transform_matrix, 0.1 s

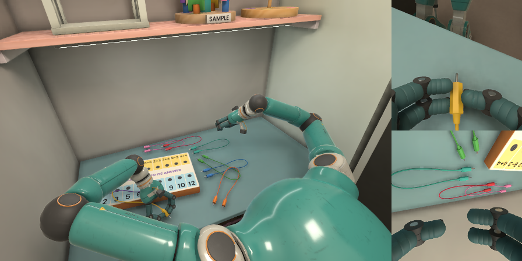R 572 -179 192, 66 20 -72, -1 96 26, 22, tips 0 -20 129, 12 19 131, -12 19 131. L 405 221 33, -45 -23 -86, -23 96 -13, 8, tips 0 13 129, 12 -12 131, -12 -11 130. Base. Camera -77 373 716, 72 -44 -54, -55 -84 -4
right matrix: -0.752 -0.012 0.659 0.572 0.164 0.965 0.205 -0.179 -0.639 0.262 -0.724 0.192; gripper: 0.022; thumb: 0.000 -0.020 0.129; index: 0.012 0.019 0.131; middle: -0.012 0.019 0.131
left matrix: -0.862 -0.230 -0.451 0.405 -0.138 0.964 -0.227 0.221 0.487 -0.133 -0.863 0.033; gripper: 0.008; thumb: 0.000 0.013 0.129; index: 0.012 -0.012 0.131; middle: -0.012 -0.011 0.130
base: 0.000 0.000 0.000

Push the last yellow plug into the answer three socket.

right matrix: -0.752 -0.012 0.659 0.573 0.164 0.965 0.204 -0.180 -0.639 0.262 -0.724 0.192
left matrix: -0.861 -0.238 -0.450 0.400 -0.147 0.963 -0.228 0.221 0.487 -0.129 -0.863 0.013; gripper: 0.000; thumb: 0.000 0.004 0.124; index: 0.012 -0.003 0.126; middle: -0.012 -0.004 0.126
